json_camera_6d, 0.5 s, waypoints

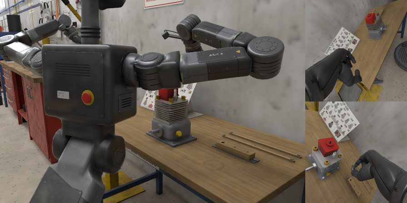R 166 -105 1070, 1 97 25, 43 -23 87, 2, tips 16 35 124, 17 60 125, 6 45 62, -10 43 56, -22 42 50. L -362 -222 1384, 0 97 24, -100 2 -7, 12, tips 17 -28 106, 17 -67 108, 6 -43 74, -10 -40 66, -21 -39 59. Base. Camera 1233, -1 -97 -24
{"right": {"position": [0.166, -0.105, 1.070], "rotation": [-0.901, -0.097, 0.423, 0.434, -0.228, 0.872], "gripper": 0.002, "thumb": [0.016, 0.035, 0.124], "index": [0.017, 0.060, 0.125], "middle": [0.006, 0.045, 0.062], "ring": [-0.010, 0.043, 0.056], "little": [-0.022, 0.042, 0.050]}, "left": {"position": [-0.362, -0.222, 1.384], "rotation": [0.072, 0.242, -0.968, -0.997, 0.020, -0.070], "gripper": 0.012, "thumb": [0.017, -0.028, 0.106], "index": [0.017, -0.067, 0.108], "middle": [0.006, -0.043, 0.074], "ring": [-0.010, -0.040, 0.066], "little": [-0.021, -0.039, 0.059]}, "base": [0.000, 0.000, 0.000]}

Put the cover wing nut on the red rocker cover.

{"right": {"position": [0.099, -0.129, 1.156], "rotation": [-0.972, -0.045, 0.232, 0.236, -0.240, 0.942], "gripper": 0.000, "thumb": [0.018, 0.050, 0.119], "index": [0.018, 0.045, 0.120], "middle": [0.006, 0.045, 0.062], "ring": [-0.010, 0.043, 0.056], "little": [-0.022, 0.042, 0.050]}, "left": {"position": [-0.362, -0.222, 1.384], "rotation": [0.072, 0.242, -0.967, -0.997, 0.020, -0.070], "gripper": 0.012, "thumb": [0.017, -0.028, 0.106], "index": [0.017, -0.066, 0.108], "middle": [0.006, -0.043, 0.073], "ring": [-0.010, -0.041, 0.065], "little": [-0.021, -0.040, 0.059]}, "base": [0.000, 0.000, 0.001]}
